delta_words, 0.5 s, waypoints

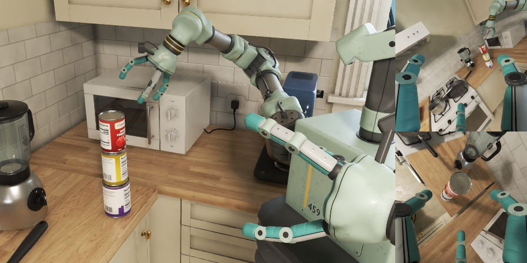R -159 357 1109, -59 81 -5, -16 -6 99, 120, tips 0 -68 146, 59 34 147, -58 34 147. L 101 238 432, -69 7 72, 72 1 69, 142, tips 0 82 147, 71 -41 147, -71 -41 147. Camera 761, 1 40 92, 100 -2 0

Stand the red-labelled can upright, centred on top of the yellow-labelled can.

R right 30 up 5 away 8 tipnear 1 ccw 2 tipleft 4 open 1t500499500i500500500m500500500 L left 3 down 1 near 1 tipaway 0
